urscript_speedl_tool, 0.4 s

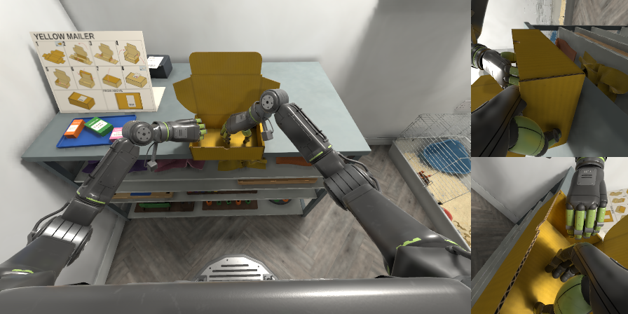R 5 518 459, 0 99 16, -100 -1 5, 46, tips 15 16 124, 21 78 125, 4 77 125, -12 78 122, -28 80 109. L -151 501 481, 6 65 76, -100 1 8, 5, tips 19 -40 124, 20 -60 124, 4 -60 124, -12 -59 121, -27 -62 109. Base. Head -1 54. Camera 536, 0 80 59, 100 0 0

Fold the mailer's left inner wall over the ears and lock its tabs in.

speedl(in_tool([0.000, 0.000, 0.000, 0.00, 0.00, 0.00]), a=5) # right
rq_move(114) # right
set_thumb([0.000, 0.000, 0.000]) # right
set_index([0.000, -0.003, 0.000]) # right
set_middle([0.000, 0.000, 0.000]) # right
set_ring([0.000, 0.000, 0.000]) # right
set_little([0.000, 0.000, 0.000]) # right
speedl(in_tool([0.007, -0.001, 0.004, 0.00, 0.00, 0.00]), a=5) # left
rq_move(255) # left
set_thumb([-0.002, 0.004, 0.001]) # left
set_index([0.001, -0.004, 0.001]) # left
set_middle([0.000, 0.000, 0.000]) # left
set_ring([0.000, 0.003, 0.000]) # left
set_little([0.000, 0.000, 0.000]) # left
set_base([0.000, 0.000, 0.000])
set_head([0.00, 0.00])
